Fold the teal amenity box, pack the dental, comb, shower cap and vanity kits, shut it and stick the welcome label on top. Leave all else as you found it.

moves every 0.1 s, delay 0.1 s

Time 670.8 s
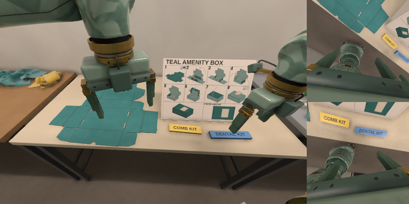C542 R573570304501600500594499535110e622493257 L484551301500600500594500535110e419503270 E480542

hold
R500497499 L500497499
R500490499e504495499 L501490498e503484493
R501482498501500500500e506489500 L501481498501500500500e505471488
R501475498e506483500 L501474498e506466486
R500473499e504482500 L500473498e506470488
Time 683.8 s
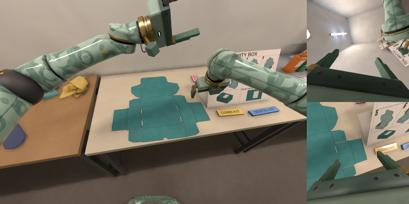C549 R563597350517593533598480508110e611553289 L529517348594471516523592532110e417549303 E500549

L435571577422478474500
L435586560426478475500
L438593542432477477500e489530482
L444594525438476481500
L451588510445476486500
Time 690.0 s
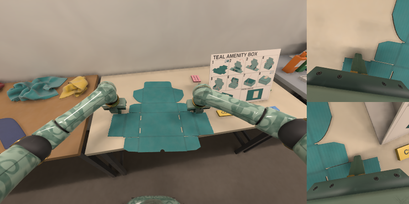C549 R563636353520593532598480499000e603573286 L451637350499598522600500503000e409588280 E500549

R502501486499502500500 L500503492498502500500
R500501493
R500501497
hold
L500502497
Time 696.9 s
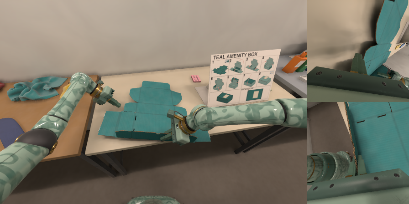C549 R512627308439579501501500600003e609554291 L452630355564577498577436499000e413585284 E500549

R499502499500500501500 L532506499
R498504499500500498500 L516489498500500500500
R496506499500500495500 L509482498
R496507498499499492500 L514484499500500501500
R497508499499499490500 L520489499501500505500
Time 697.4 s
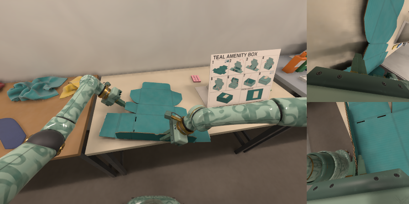C549 R511628308444583502502499600003e607554292 L464629355565576499576435499000e418588284 E500549

R497508499499499490500 L523494499501500509500
R498505499 L528498499500500511500
L533502499500500513500
L532510499500500514500
L526516499500500514500
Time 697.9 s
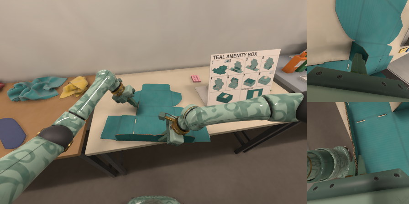C549 R509630308450587501502499600003e602554296 L478628355549587500587451499000e424586288 E500549

L517518499500500513500
L509516500501500513500
R500502499500499497500 L504511500501500514500
L503505500500500515540
L508495502500500516540
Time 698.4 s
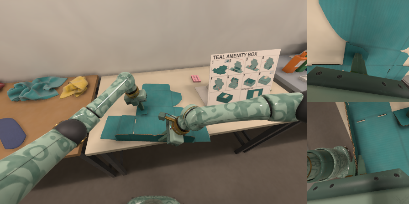C549 R510630308451587502502499600003e601553296 L485635355525597500597475498000e435584292 E500549

L512485503500500516540
L505480502500500510515
L492480501
L479486500500500500494
L473493500500500500468
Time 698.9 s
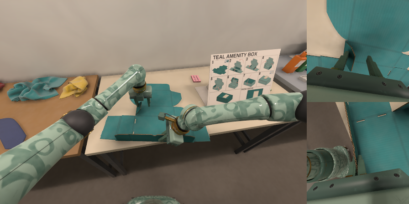C549 R509631308451587502501499600003e601553296 L485627356507600500600493498053e442577297 E500549

L475498500
L480500500500500501478
L485500500500500504500
L493500499500500506500
L495500500
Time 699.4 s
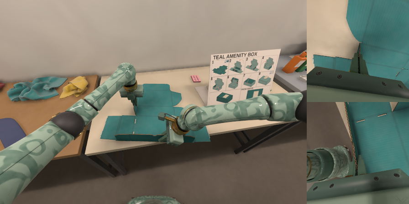C549 R510631308451587502501499600003e601553296 L474626356503600500600497498002e434579296 E500549

hold
hold
L498500501500500501500
hold
hold
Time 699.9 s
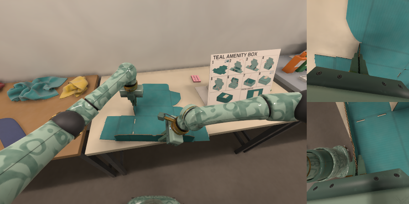C549 R509631308451587502501498600003e601553296 L474626356501600500600499499002e434578296 E500549

L498496494510500501500e486515489
L498492487520500501500
L497491477525500501500
L498494470524501500500
R502501501500502498500 L500500466520501500500
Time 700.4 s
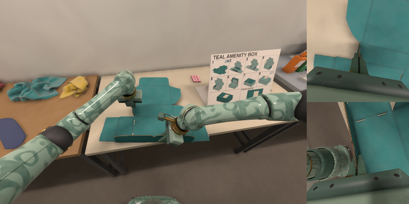C549 R509631307451587499499500600003e601553296 L473623350499595530600500500002e424587288 E500549

L501508463514502500500
L503516462507503499500
L503525465501504499500
L503523476
L502515487494502500519
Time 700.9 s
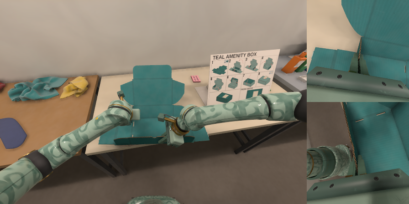C548 R509631307452587498498501600003e601553297 L472624335500584554600500500002e412596273 E500549

L502504491
L498489491496503500495
L485482479493512501500
L469484471488522502495
L458490471485528502500
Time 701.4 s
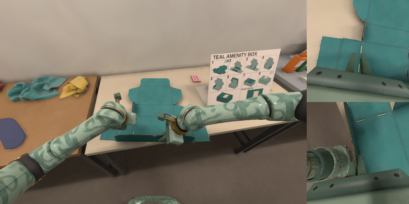C549 R509631308452588501501499600003e601553296 L469621326505589545599500487009e408596269 E500549

L455495474484528502500
L461501470484528502500
L471507465484528502490
L486514462485527502500
L501519465487524502500
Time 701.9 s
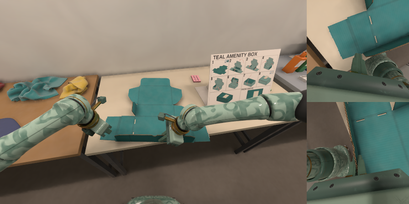C549 R510631308452588501501499600003e601553296 L450621310517598513580493441000e385582261 E500549

L522523480492515501500e518517506
L537523499e532526515
L528514518500504500500e530518519
L511504533501507500500e521505520
L512502536501509500500e523503522
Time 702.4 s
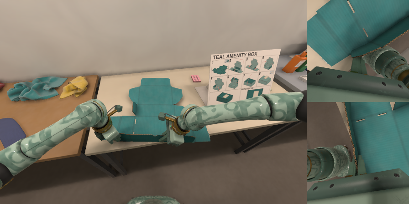C549 R510631308452588501501499600003e601553296 L460630308517599500566488426000e392588265 E500549

L519502535502510500500
L529500526503511500500
L535499516503511500500
L538499502503510500500
L537499491503510500500
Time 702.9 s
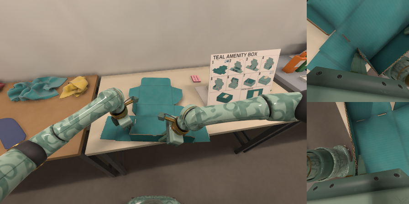C549 R510631308452588501501499600003e601553296 L474631322517599499550491414000e408590277 E500549

L530500480502510500500e517509501
L522496477502510500500
L508476490502511502500
L496455510501513504525
L487457529501514506500
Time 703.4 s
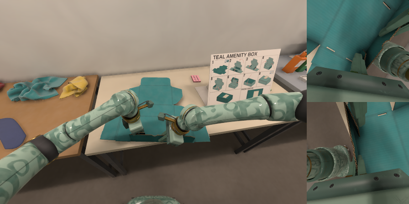C549 R510631308452588501501499600003e601553296 L485624315515599500532495405000e415590281 E500549

L484470542501514506540e507472524
L483483549501513505534e514481518
L482490554501512505540e518486515
L481493556502513506535e523487515
L483495552502512506500
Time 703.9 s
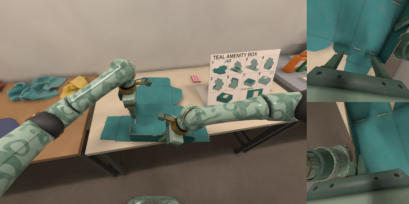C549 R510631308452588501501499600003e601553296 L476612340504600498508498400094e420576294 E500549

L489497532502507503500
L495499511
hold
hold
hold
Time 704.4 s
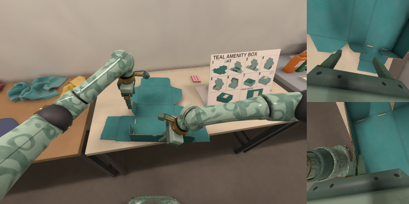C549 R510631308452588501501499600003e601553296 L473611351500600500499500400094e426572298 E500549

L502513501
L504527501
L505533500
L504530499
L502519491
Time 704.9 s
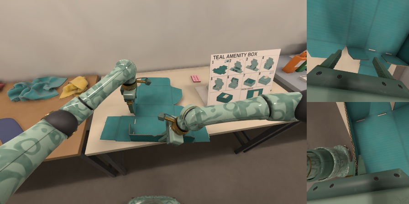C549 R510631308452588501501499600003e601553296 L474622351500600500499500400094e429577296 E500549

L500507482500499500496
L499495480
L500490481500500500493
L500489481
L499490480499500501494e489500497
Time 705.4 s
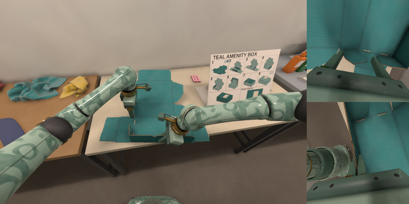C549 R510631307452588500500500600003e601553296 L474622343500600501500501400084e425581293 E500549

L499493479
L500496478498500500493
L500499478
L500502478
L500505480
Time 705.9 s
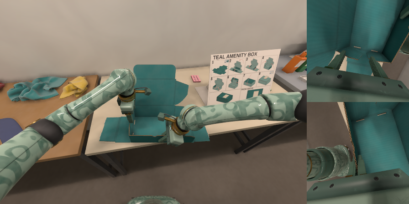C549 R510631307452588500500500600003e601553296 L474618333500600501500501400072e418581291 E500549

L500507483
L500507489
L500507495499500500497
hold
L499505500
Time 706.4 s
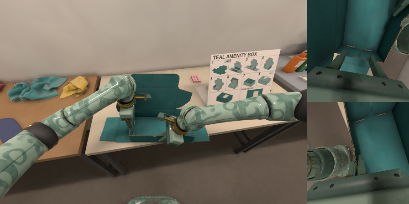C549 R510631308452588500500500600003e601553297 L474620327500600502500502400069e415582289 E500549

hold
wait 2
R502497501500501499519
R506491501500501498500 L499506500
R516470501499504494500 L499507499
R528455498498506490491
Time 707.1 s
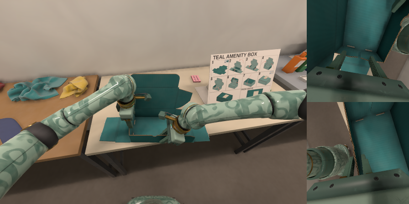C549 R512628308454589500501500600022e601552296 L474620327500600501500501400069e415582289 E500549

R542462492497506488500 L499507499
R553482484497506487486
R559499481497506486500
R559512482497506487500
R545532493497504492500e519509481
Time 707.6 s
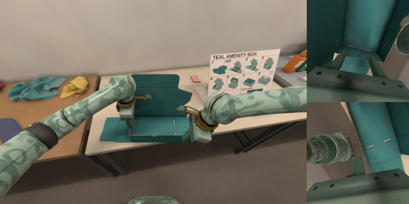C549 R537616302474597501514502599000e615536288 L474620327500600501500501400069e415582289 E500549

R530547506e505519493
R514535521499500495500e491513509
R501513531500500492500
R487501532500504494500
R478501528499509498500
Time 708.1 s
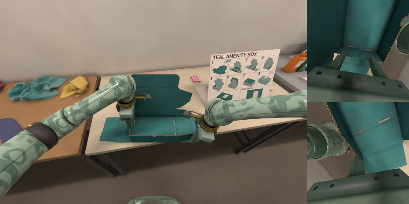C549 R547630310485599500517503598000e616541287 L474620327500600501500501400069e415582289 E500549

R476501519498516500500
R478501512497522500500
R480501510496525500500
R481500510496525500500
R480500506496525500500
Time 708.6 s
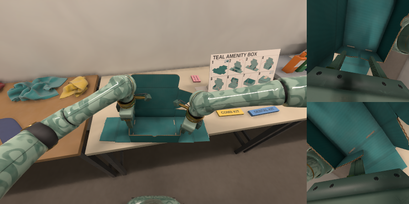C549 R536630319486599500551507586000e604541296 L474620327500600501499501400069e415582289 E500549

R480499502497525500500
R480500499497525500500
R479500497496526500500
R478500491496528500500
R479500485496529500500
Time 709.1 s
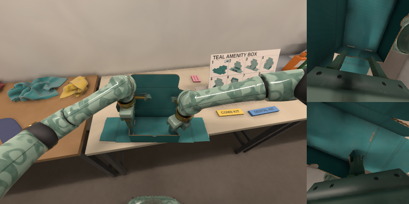C549 R526630319487599500585512552000e594540302 L474620327500600501499501400069e415582289 E500549

R484500483496525500500
R491500490499519501500
R499498517508518505500
R507495543516519509500e519501492
R522494547515515515500e539506481
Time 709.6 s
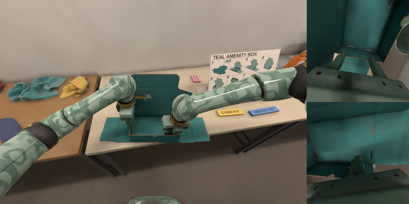C549 R521629319483598510598516514000e591539303 L474620327500600501499501400069e415582289 E500549

R537496537511509520500e556511467
R544498522505504521500e558511460
R544499511501499519500e547506461
R541500508500497518500e539509462
R538500509500498518500e532519462
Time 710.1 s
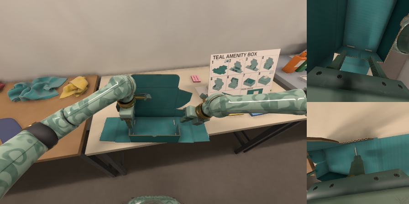C549 R540628332453585523588547507000e615543288 L474620327500600501499501400069e415582289 E500549

R537501510500498518500e525531462
R536500511500497518500e517535465
R527500522497496517500e500533487
R515500538494495515500e479532515
R497500543492494513500e463533530
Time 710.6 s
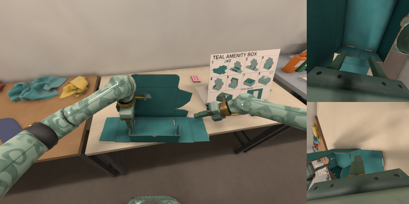C549 R557628341428567517569572508000e625557272 L474620327500600501499501400069e415582289 E500549

R473502530494496509500e462531527
R460504515496498505500e469525517
R472503506
R489502502
hold
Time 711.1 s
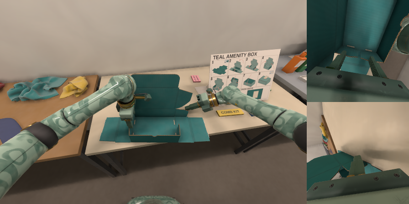C549 R547629352420560508560580505000e609571283 L474620327500600501500501400069e415582289 E500549

hold
R499500500
hold
R499500500
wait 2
R500500484503502501500
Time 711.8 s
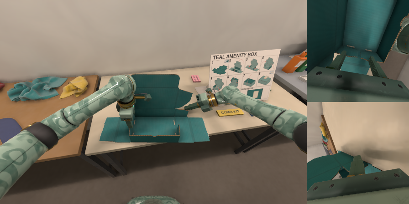C549 R546629352420560509560580505000e609571283 L474620327500600501499501400069e415582289 E500549

R499500469506503501500
R492501465508504494500
R482501471507504486500
R474501477502503479500
R472501482497502474500
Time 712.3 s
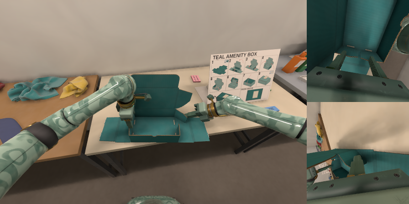C549 R541629338429568520570570509000e620567273 L474620327500600501500501400069e415582289 E500549

R473501488497502474500
R474501492499502477500
R473501498503503480500
R472501505507504482500
R476501513511505484500
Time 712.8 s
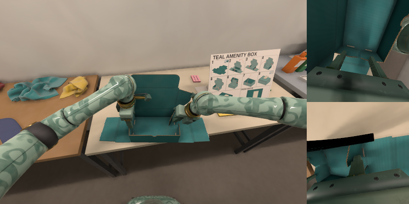C549 R527629334464590523593536505000e610557289 L474620327500600501500501400069e415582289 E500549

R482501518514505486500
R488501518513503490500
R493496514508502495500
R500477497501500502500
R508457479495498508500
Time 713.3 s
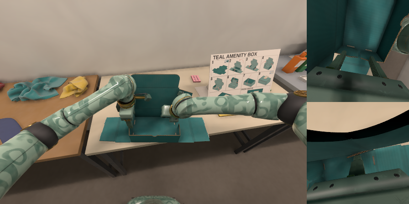C549 R519628340481589542598519505000e596558298 L474620327500600501500501400069e415582289 E500549

R522457469491496511500
R535468468489495512500
R548484470489496513500
R556495473490496513500
R561504475490496512500
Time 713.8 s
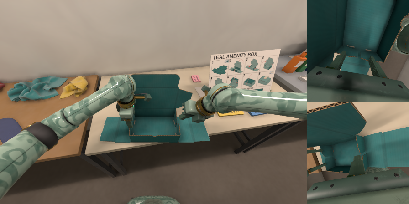C549 R537611324460588526592540506000e619548283 L474620327500600501500501400069e415582289 E500549

R561509478489496512500
R561517482489496513500
R560523486490496513500
R559527489491496513500
R554527492491496512500
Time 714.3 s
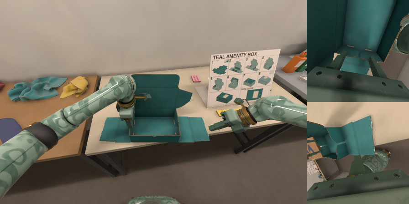C549 R569619314440580506580560503000e635546255 L474620327500600501500501400069e415582289 E500549

R534518496495498507500
hold
hold
hold
hold
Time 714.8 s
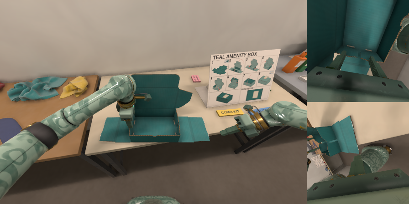C549 R581625312433574500574567501000e636549253 L474620327500600501500501400069e415582289 E500549

R494525499499500502500
R486548498499500504500e490520518
R474550498500501504500
R467535499
R476504498
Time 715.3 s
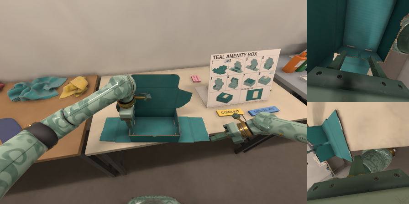C549 R573642311429571500571571500000e632556259 L474620327500600501500501400069e415582289 E500549

R489474499500500500500
R491455502
R485449504
R476449506500500497500
R469452507499500494500
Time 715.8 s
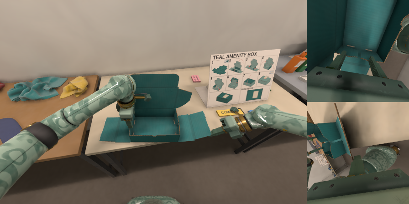C549 R564625312430571500571570500000e634551258 L474620327500600501500501400069e415582289 E500549

R462458508499499490500e494483522
R458466509500499488500
R456475511500500487500
R457483512500500488510
R462491512500500492509
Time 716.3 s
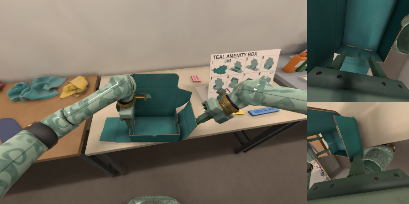C549 R543606317445584500584555500000e629543270 L474620327500600501500501400069e415582289 E500549

R468499511500500497528
R475507510
R481514510500501500531
R488522510500501499500
R492528509501500497500
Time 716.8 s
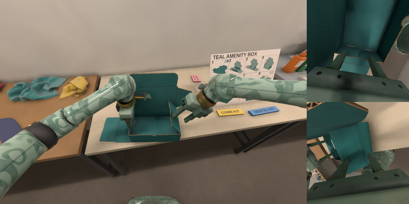C549 R529609322450587500587550500058e617543286 L474620327500600501500501400069e415582289 E500549

R494528507507501492500
R495526504513502486489
R497523503517503480500
R500521503518504478487
R501519505519506479500
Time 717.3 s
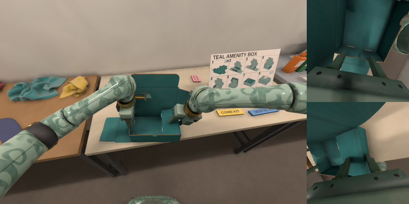C549 R527622325471594518596528505046e608546293 L474620327500600501500501400069e415582289 E500549

R501519506519507481496
R501519505518506485500
R502517504516504489487
R505511503510502494500
R505505502504500499490
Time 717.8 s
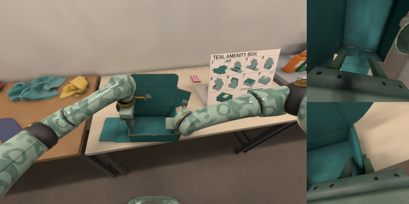C549 R528630327500587549600500500030e594551301 L474620327500600501500501400068e415582289 E500549

R509499501501500500485
R510498501500500499490
R508499501500501498490
R505500501500501498491
R504500500500501498491
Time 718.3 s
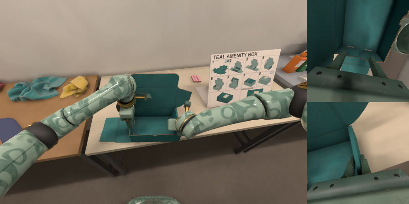C549 R530630327498586550600502501015e596551299 L475620327500600501499501400069e415582289 E500549

R503501500499500498493
hold
R501501501499501499497
hold
R501501501500501500497
hold
